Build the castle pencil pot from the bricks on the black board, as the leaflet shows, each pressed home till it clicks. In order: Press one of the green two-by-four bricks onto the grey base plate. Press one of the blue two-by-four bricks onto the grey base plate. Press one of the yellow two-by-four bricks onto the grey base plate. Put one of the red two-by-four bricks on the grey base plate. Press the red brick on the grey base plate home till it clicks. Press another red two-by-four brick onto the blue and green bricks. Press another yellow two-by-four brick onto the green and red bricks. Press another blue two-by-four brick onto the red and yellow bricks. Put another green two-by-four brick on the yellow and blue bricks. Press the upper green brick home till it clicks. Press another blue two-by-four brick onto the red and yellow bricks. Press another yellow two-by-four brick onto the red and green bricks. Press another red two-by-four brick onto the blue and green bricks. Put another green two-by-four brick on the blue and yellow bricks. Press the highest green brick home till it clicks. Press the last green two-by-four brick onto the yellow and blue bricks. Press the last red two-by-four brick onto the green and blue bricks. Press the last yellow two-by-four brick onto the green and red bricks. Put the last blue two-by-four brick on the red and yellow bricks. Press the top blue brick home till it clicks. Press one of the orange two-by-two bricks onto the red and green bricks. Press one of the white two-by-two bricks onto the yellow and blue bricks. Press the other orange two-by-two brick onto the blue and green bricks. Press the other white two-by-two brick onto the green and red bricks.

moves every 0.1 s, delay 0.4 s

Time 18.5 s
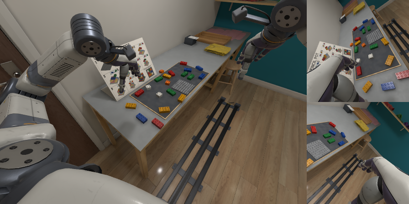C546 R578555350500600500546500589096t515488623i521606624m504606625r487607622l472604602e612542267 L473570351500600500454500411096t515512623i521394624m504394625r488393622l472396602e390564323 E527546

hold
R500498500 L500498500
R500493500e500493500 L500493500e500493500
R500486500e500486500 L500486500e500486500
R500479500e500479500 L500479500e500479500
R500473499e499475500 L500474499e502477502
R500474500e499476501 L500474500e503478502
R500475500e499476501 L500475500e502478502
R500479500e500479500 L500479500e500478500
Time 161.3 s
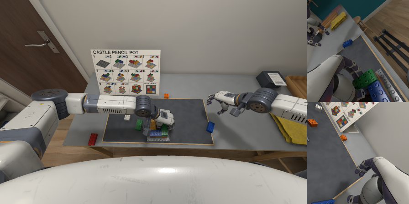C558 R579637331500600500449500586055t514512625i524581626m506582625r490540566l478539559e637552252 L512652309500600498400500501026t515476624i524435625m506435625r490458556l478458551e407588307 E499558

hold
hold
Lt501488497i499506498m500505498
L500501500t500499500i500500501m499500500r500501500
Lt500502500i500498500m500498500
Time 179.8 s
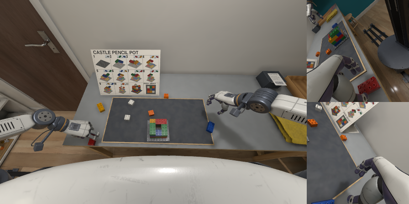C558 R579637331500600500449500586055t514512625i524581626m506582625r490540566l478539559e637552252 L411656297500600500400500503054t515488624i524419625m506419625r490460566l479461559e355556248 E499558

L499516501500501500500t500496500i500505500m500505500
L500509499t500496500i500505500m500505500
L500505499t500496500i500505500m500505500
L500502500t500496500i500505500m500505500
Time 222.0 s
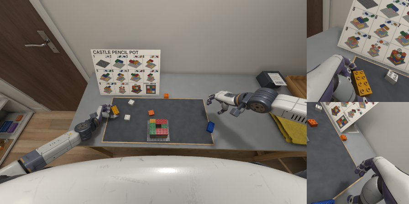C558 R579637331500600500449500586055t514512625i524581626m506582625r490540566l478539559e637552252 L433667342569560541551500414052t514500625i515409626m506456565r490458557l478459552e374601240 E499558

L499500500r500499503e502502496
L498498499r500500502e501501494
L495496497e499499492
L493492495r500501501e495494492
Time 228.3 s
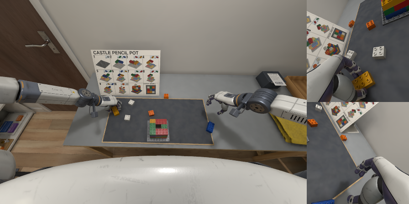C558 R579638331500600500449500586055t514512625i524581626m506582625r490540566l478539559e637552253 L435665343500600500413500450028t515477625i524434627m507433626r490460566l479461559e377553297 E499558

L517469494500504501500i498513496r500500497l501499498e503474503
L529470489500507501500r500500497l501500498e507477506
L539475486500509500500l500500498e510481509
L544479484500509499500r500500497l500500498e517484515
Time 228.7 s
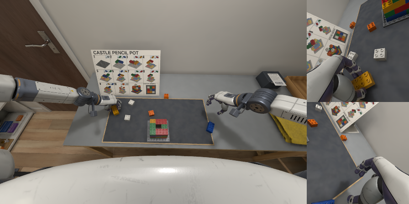C558 R579638330500600500449500586055t514512625i524581626m506582625r490540566l478539559e637552253 L436662343500600500413500450026t515475624i524434626m506433625r490460563l479461557e377551297 E499558

L540485486500508500500e517489515
L536489486499507500500r500499497l500499498e514495512
L535491486499506500500e495520498
Re500500499 L534492487499506499500e480548484
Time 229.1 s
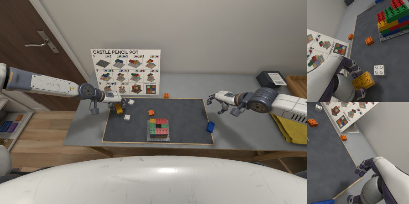C558 R579637331500600500449500586055t514512625i524581626m506582625r490540566l478539559e637552252 L447650338500600500409500458026t515475624i524435626m506434625r490460560l479460554e380541299 E499558

L530492489500505500500r500499499l500499499e476560478
L527493490501505500500e488556483
L534492488501506500500e500553490
L545491485500508499500r499499499e511557495
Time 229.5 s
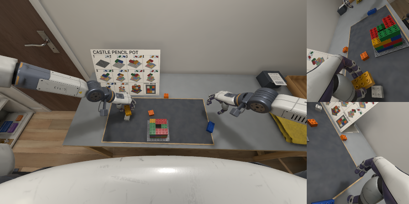C558 R579637330500600500449500586055t514512625i524581626m506582625r490540566l478539559e636551252 L461646333500600499405500467026t515475624i524435626m506434625r490459557l479459552e384540303 E499558

L555490481500509499500e523562500
L558490480500510499500e533558505
L558491479501510499500e541549510
L558493479501511499500e546538514
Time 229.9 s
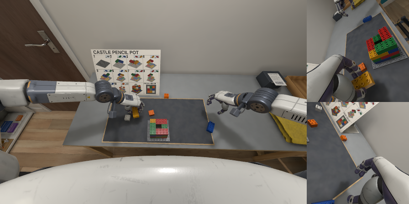C558 R579637331500600500449500586055t514512625i524581626m506582625r490540566l478539559e637552252 L474643328499600500403499474026t515475624i524435626m506434625r490458556l478458551e379562297 E499558

L555497480501511500500e547535511
L545502484500510500500e543532505
L531506489500507500500e531524501
L515508495
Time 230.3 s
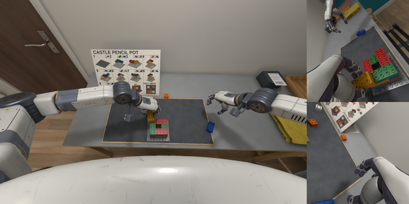C558 R579637331500600500449500586055t514512625i524581626m506582625r490540566l478539559e637551252 L495640320500600500401500488026t515475624i524435626m506434625r490458556l478458551e390583298 E499558

L504506498
L500504499500501499500
hold
hold
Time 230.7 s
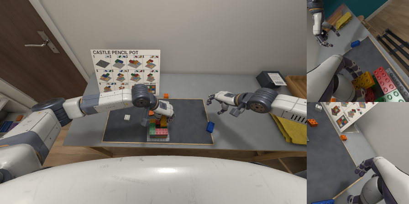C558 R579637330500600500449500586055t514512625i524581626m506582625r490540566l478539559e636551252 L511641315500600500400500499026t515475624i524435626m506434625r490458556l478458551e407596301 E499558

hold
L501503500499498500500e502505497
L501506500499497500500e503510493
L501510500e504514491
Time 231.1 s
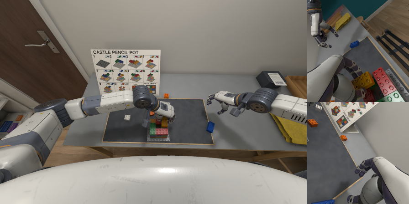C558 R579637331500600500449500586055t514512625i524581626m506582625r490540566l478539559e637551252 L511642315500600500400500500026t515475624i524435626m506434625r490458556l478458551e407596301 E499558

L500510500500499500500e503513490
L500510498e503512490
L500507498t504476493i498513496r500499500e503511491
L500506498e503511491
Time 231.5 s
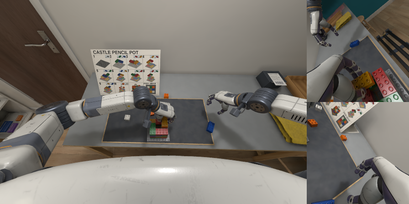C558 R579637331500600500449500586055t514512625i524581626m506582625r490540566l478539559e637552252 L512644314500600499400500498026t515475624i524435626m506434625r490458556l478458551e407598300 E499558

L500505499e503509492
L500503500e502506495
L500503500
L500502500
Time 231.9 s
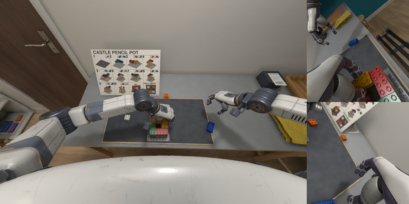C558 R579637330500600500449500586055t514512625i524581626m506582625r490540566l478539559e637551252 L512647314500600499400500498026t515475624i524435626m506434625r490457556l478458551e408603296 E499558

hold
hold
L500505500t505471490i498516495m500512495
L500509500t506459482i497522492m500518492
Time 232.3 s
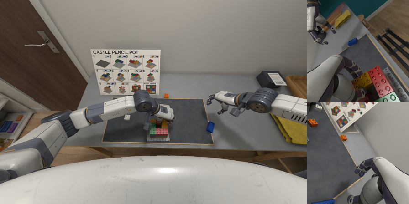C558 R579637331500600500449500586055t514512625i524581626m506582625r490540566l478539559e637551252 L512648314500600499400500498026t515475624i524435626m506434625r490457556l478458551e409605294 E499558

L500512499t507458481i497523491m499519492
L500515499t506458481
L500515500
L500514500
hold
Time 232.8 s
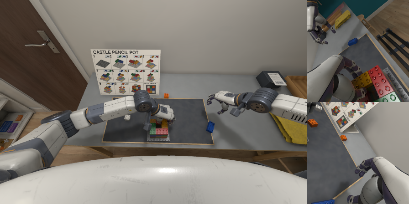C558 R579637331500600500449500586055t514512625i524581626m506582625r490540566l478539559e637551253 L512649314501600499400501498025t515475624i524435625m507434624r490457556l478458551e409606294 E499558

L499514500
L499514500
hold
hold
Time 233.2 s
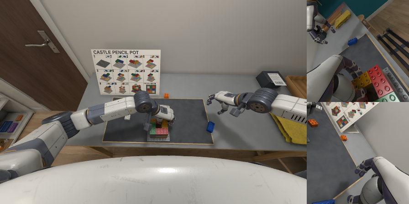C558 R579637331500600500449500586055t514512625i524581626m506582625r490540566l478539559e637552253 L512650315501600500400501498025t515476624i524436625m505435624r490457556l478458551e410606294 E499558

L499507500t502476493i498511497m500509497
L499501500t500499500i500500501m500501500
L499500500t500502500i500498500m500498500
L499500500t500504500i500496500m500496500
Lt500509499i500490499m500490500r500501502l500501501
L499497500t501513499i500484499m500483500r500500504l500500503
L498488500500499500500t501508500i500488500m501489501r500501504l500501504
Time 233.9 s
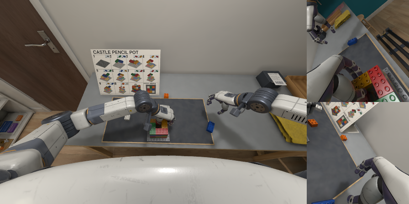C558 R579637331500600500449500586055t514512625i524581626m506582625r490540566l478539559e637551252 L512649314500600499400500498028t514477624i524435626m505434625r490457556l478458551e409606293 E499558

L494478502500497500500t500503500r500503504l501503504
L478475506500491500500t500499501r500503504l501502504e483500489
L460478510500485500500r500501505l501501504e474510470
L445484513500481500500i500501500l501500502e470517455
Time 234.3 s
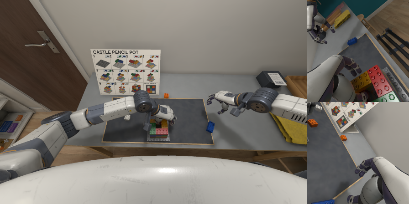C558 R579637331500600500449500586055t514512625i524581626m506582625r490540566l478539559e637551252 L512649314500600499400500497052t515488624i524421625m505420625r490457559l478459553e409606293 E499558

R499499499500499500500 L440488514500480501500l500500502e472516451
R502499497500496501500 L439491515500480501500e476514450
R504499493500491503500 L440493515500481501500e481513451
R507504488500486504500 L444495514500483501500e487512456
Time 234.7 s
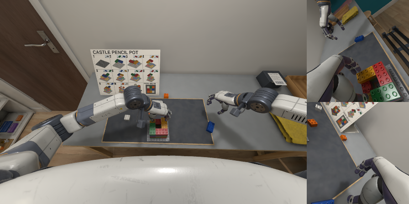C558 R579637330500600500449500586055t514512625i524581626m506582625r490540566l478539559e636551252 L501640316501600499401501484055t515488625i524418625m506419625r490460565l479461559e403606289 E499558

R508510484501483505500 L449497512500485501500e493511462
R509517482501481506500 L452498512500486501500e498510466
R509522483501481506500 L455498512500486501500e503511469
R509525484502481506500 L456498512500486501500e507511473
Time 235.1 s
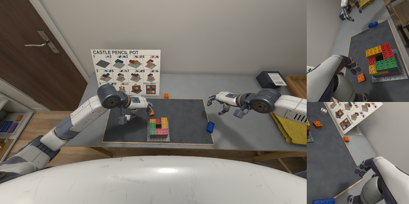C558 R579637329498600500443499582055t514512625i524581626m506582625r490540566l478539559e637551251 L479636322501600499409501459054t515488625i524419625m506419625r490460566l478461560e394612270 E499558

R508529484503482505500 L453499512500485500500e505509475
R507533486503483505500 L446500513500483500500e506508476
R504532490502487504500 L444502514500482501500e501504479
R502526495501492503500 L446503514500482501500e500502482
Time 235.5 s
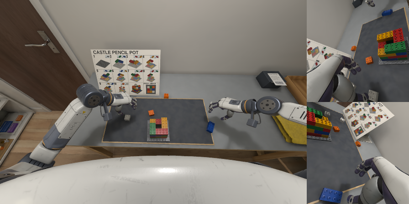C558 R583643322491600500425493566055t514512625i524581626m506582625r490540566l478539559e637551248 L460635327500600500418500442054t515488625i524419625m506419625r490460566l478461560e392616257 E499558

R501517498 L456505512500484501500e506505487
L469507507500488501500e511508489
L483507503500493501500
hold
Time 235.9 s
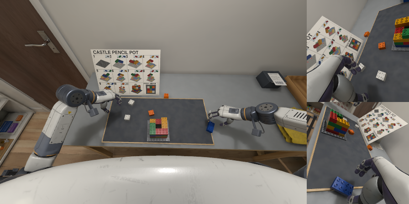C558 R585655317485599500414487550055t514512625i524581626m506582625r490540566l478539559e636554253 L440635332501600500433500426054t515488625i524419625m506419625r490460566l478461560e394619247 E499558

L499501501501499500500
L500500501
hold
R500502500t501504500i500495500m500495500
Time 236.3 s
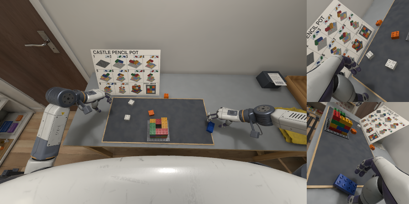C558 R585658317484599500414486549055t514512625i524581626m506582625r490540566l478539559e636556256 L429637334500600500444500417054t515488625i524419625m506419625r490460566l478461560e396621243 E499558

R500508500501500500500
R499515500t500505500i500495500m500495500
R498517500501500500500t500505500i500495500m500495500
R498515500i500494500m500495500
R498511500t500504500i500494500m500495500
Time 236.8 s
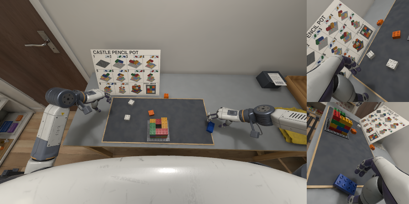C558 R585658317484599500414486549053t515513625i524580626m506580625r490540566l478539559e636556256 L429637334500600500445500417054t515488625i524419625m506419625r490460566l478461560e396621242 E499558

R499507500t500505500i500494500m500495500
R499503500t500505500i500494500m500495500e500504497
Rt500506500i500494500m500495500
Rt500501500i500499500m500495500
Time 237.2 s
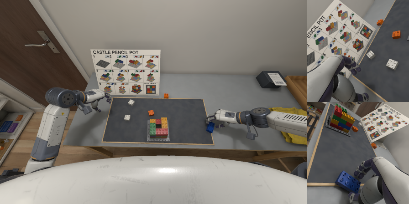C558 R584664317484599501414486548040t515519625i524573626m506573625r490540566l478539559e635559258 L429637334500600500445500417054t515488625i524419625m506419625r490460566l478461560e396621242 E499558

Rt500503499i500497499m500499499
Rt501512497i499493498m500496498r500501499l501500499
Rt502521494i499490497m500492496r500500497l501500497
Rt502525492i498487496m499489496e500503497
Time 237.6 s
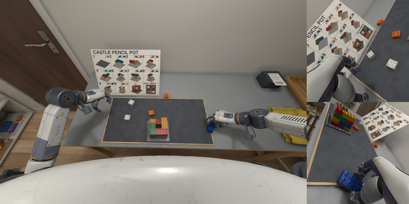C558 R584665317484599501414486548030t515523625i524567626m506567626r490540566l478539559e635561258 L429637334500600500445500417054t515488625i524419625m506419625r490460566l478461560e396621242 E499558

R500498500t502524493r500500497l501500497
R499492500r500500497
R495483500500502499500r500500497l501501498
R484476500499508498500t503523493r500500497l500500498
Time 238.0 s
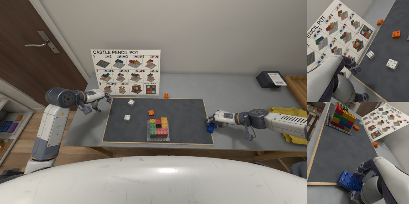C558 R584666317484599501414486548027t515524624i524566626m507567625r490540564l479539558e635561258 L429637334500600500445500417054t515488625i524419625m506419625r490460566l478461560e396621242 E499558

R473473500498512498500
R472478500498512499500r500501497l500500498
R478486501499509499500 L500500500
R483492501499507499500
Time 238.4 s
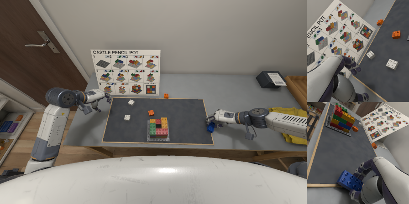C558 R583663317485599501414486549027t515525624i524566626m506566625r490540561l479539555e635560256 L429637334500600500445500417054t515488625i524419625m506419625r490460566l478461560e396621242 E499558

R483493501499506499500r499501499l500501499
R482493500499506500500
R482492499499506500500
R482493500498507499500r500502499l500501499
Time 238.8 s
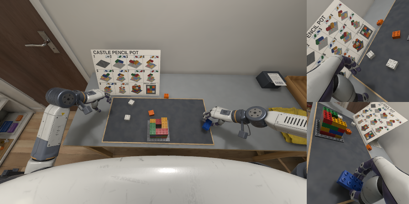C558 R574655317487599501421489561026t515525624i524566626m506566625r491541557l479540552e636556254 L429638334500600500445500417054t515488625i524419625m506419625r490460566l478461560e397621243 E499558

R480493500498507499500
R478493501499508499500
R478493501500508499500
R478493501500508499500
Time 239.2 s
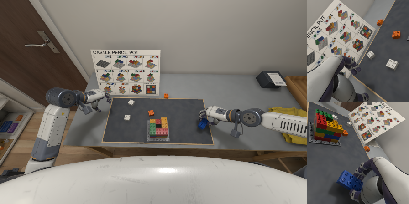C558 R568652317488599501426490567026t515525624i524566626m506566625r490541557l479541552e636555256 L429638334500600500445500417054t515488625i524419625m506419625r490460566l478461560e396621242 E499558

R475493501499509499500
R463490501498513498500
R449487502498517497500
R440486502499520497500
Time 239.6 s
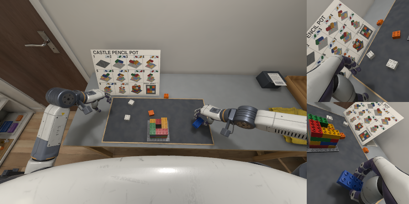C558 R560649317490599501433493574026t515525624i524566626m506566625r490543556l478542551e635557258 L429637334500600500445500417054t515488625i524419625m506419625r490460566l478461560e396621242 E499558

R438487502499521497500
R439489501499522497500
R439490501499522497500
R438492501499522497500
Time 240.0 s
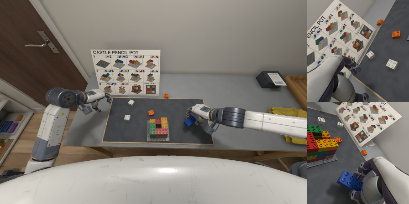C558 R546646318492600500445496584026t515525624i524566626m506566625r490543556l478542551e632565265 L429637334500600500445500417054t515488625i524419625m506419625r490460566l478461560e396621243 E499558

R440495501499522496500e419546548
R450499500499520496500e425532539
R462503500499516497500e440521526
R480507500499509498500
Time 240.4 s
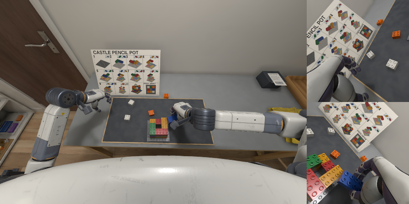C558 R523641318495600500471498596026t515525624i524566626m506566625r490543556l478542551e615585284 L429637334500600500445500417054t515488625i524419625m506419625r490460566l478461560e396621242 E499558

R493508500
hold
hold
hold
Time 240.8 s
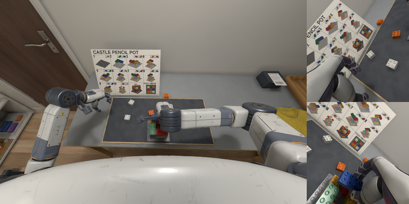C558 R504640319499600500497500600026t515525624i524566626m506566625r490543556l478542551e589599299 L429637334500600500445500417054t515488625i524419625m506419625r490460566l478461560e397621242 E499558

hold
R500509500498501499500
R501516500497501498500
R502517499
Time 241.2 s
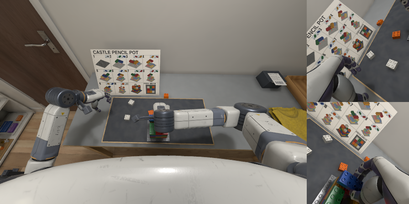C558 R502642319500600499500501600026t515525624i524566626m506566625r490543556l478542551e585600299 L429637334500600500445500417054t515488625i524419625m506419625r490460566l478461560e396621243 E499558

R502511498
R502506498499500500500
R501504498
R501504499
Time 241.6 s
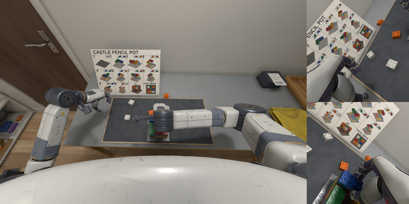C558 R502645319501600497501503600026t515525624i524566626m506566625r490543556l478542551e585601299 L429637334500600500445500417054t515488625i524419625m506419625r490460566l478461560e396621243 E499558

R500505500
Rt501522494i498486496m500489496
hold
R500502499
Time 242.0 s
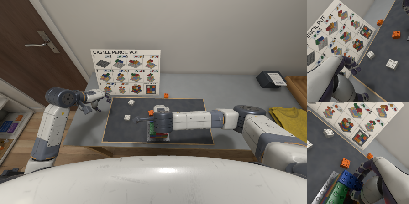C558 R502648318502600496501504600026t515525624i524566626m506566625r490543556l478542551e585602298 L429637334500600500445500417054t515488625i524419625m506419625r490460566l478461560e396621243 E499558

hold
hold
Rt501512497i499493498m500495498
Rt500499500i500499500m500499500
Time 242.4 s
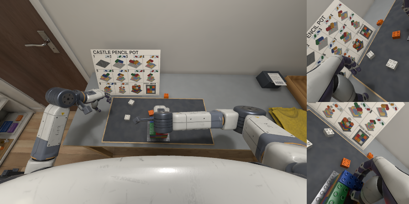C558 R503649318502600496501504600026t514525624i523566626m506566625r490543556l478542551e585602297 L429637334500600500445500417054t515488625i524419625m506419625r490460566l478461560e396621243 E499558

Rt500498500i500502500m500502500
Rt500496500i500504500m500504500
R500501499t500494500i500508500m500507500r500499502l500499501
Rt500496500i500507500m500506500r500497503l501498505
Rt501499500i500504500r500498506l500499504
Ri500500499m500501500r500499504l500499503
Ri500499500l500499504
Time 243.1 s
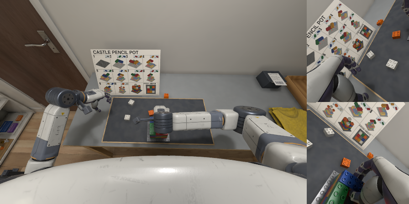C558 R503649318502600496501504600032t514522624i523569626m506569625r490543556l478542551e585603297 L429637334500600500445500417054t515488625i524419625m506419625r490460566l478461560e396621242 E499558

Rr500500502l501499504
R500499500r500500502
Rr500500502
R500494500r500500502l500500501
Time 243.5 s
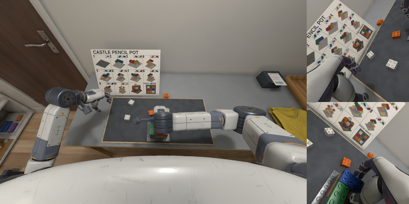C558 R503649318502600496501504600041t515519624i523575625m506575625r490540561l478540555e585603297 L429637334500600500445500417054t515488625i524419625m506419625r490460566l478461560e396621243 E499558

R500486500r500500502
R498483503501500501500r500500502e499493507
R496487508503499501500
R493494514504499501500
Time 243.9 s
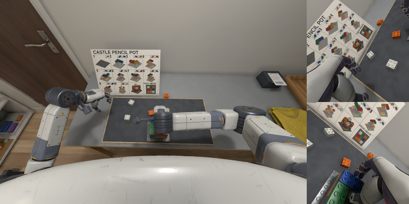C558 R503649318502600496501504600041t515519624i523574626m506575625r490540564l479539559e585603297 L429637334500600500445500417054t515488625i524419625m506419625r490460566l478461560e396621243 E499558

R492500518
R493504516
R496507509
R499510502
